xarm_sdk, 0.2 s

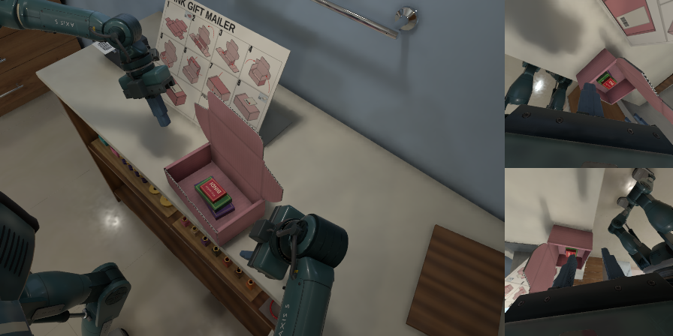R 453 -217 144, -9 56 -82, -89 -42 -19, 46. L 476 154 146, 0 -45 -89, 56 -74 38, 0. Base. Camera 271 -449 771, 36 47 -80, 79 -62 0
right.set_servo_cartesian([452.5, -217.4, 143.7, -167.1, 32.6, -57.8])
right.set_gripper_position(358)
left.set_servo_cartesian([476.4, 153.5, 146.2, 157.1, 14.5, 30.9])
left.set_gripper_position(0)
base.move(0.0, 0.0, 0.0)

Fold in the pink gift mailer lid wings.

right.set_servo_cartesian([474.9, -222.2, 147.3, -166.5, 47.5, -64.4])
left.set_servo_cartesian([478.5, 164.7, 149.1, 154.9, 28.5, 39.1])
left.set_gripper_position(4)
base.move(0.1, -0.2, 0.0)
